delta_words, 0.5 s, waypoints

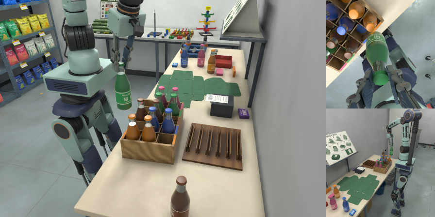R -145 269 744, -25 94 23, -70 -1 -71, 26. Base. Camera 655, 0 52 86, 100 0 0

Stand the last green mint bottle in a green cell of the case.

R right 57 up 3 away 157 tipaway 0 close 13
